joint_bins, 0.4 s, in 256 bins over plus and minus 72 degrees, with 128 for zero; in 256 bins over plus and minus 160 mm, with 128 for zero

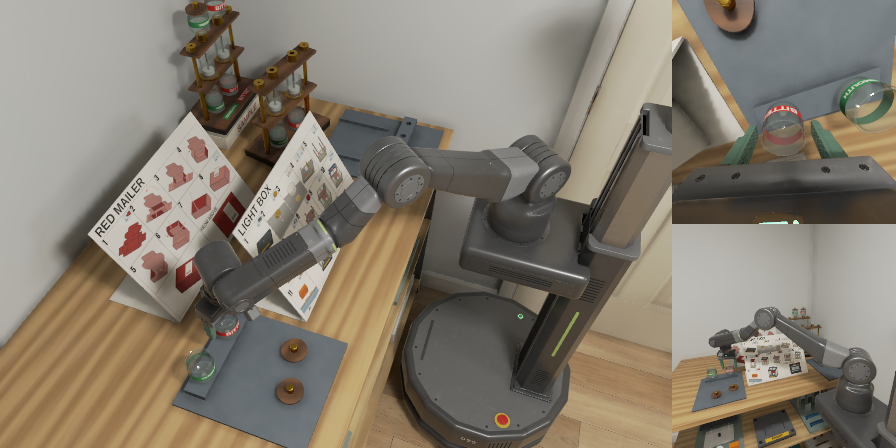R joints -49 72 33 -8 72 66, 618 506 80, 13 -4 -99, 25 97 0, 72. Torso joints 534. Base. Camera 162 1042 1165, 22 -61 -76, -94 -34 0

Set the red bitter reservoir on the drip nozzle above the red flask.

128 128 128 128 128 128 74 128 128 128 128
